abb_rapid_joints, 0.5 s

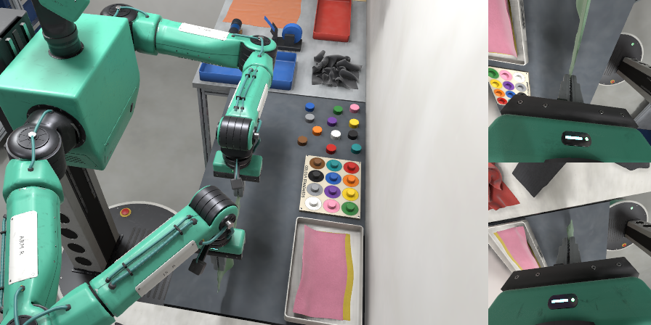R joints 79 67 -73 120 89 -97 -38, 486 -335 179, 1 0 -100, -100 -1 -1, 2. L joints 84 2 -81 94 84 -100 1, 488 -122 177, 1 1 -100, -100 0 -1, 2. Torso joints 608. Base. Camera 637 -818 1092, -13 65 -75, 98 19 0
T_ROB_R: MoveAbsJ [79.0,67.1,-73.4,120.3,89.0,-97.4,-38.2], vmax, fine, tool0;
T_ROB_R: g_MoveTo 2.0;
T_ROB_L: MoveAbsJ [84.0,2.0,-80.8,94.0,83.7,-99.7,1.2], vmax, fine, tool0;
T_ROB_L: g_MoveTo 1.9;
Set_torso [607.7];
Set_base [0.0,0.0,0.0];

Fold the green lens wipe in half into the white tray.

T_ROB_R: MoveAbsJ [78.8,63.9,-72.8,115.3,84.9,-95.2,-40.7], vmax, fine, tool0;
T_ROB_R: g_MoveTo 0.0;
T_ROB_L: MoveAbsJ [85.1,2.0,-81.6,89.2,80.3,-98.3,-3.9], vmax, fine, tool0;
T_ROB_L: g_MoveTo 0.3;
Set_base [0.1,0.1,0.0];
